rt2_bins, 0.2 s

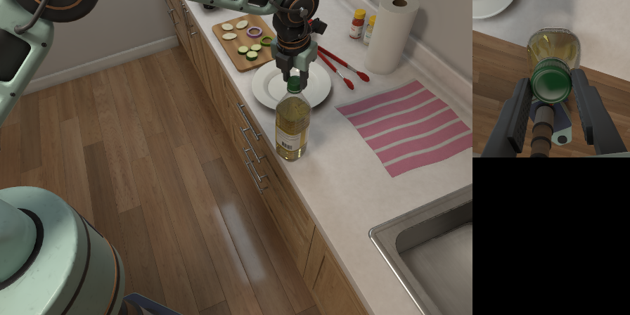R 606 -410 266, 14 -3 -99, -28 -96 -1, 35. Camera 18 -566 821, 50 30 -81, 39 -92 -9

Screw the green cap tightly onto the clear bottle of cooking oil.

0 128 128 127 129 128 48 173
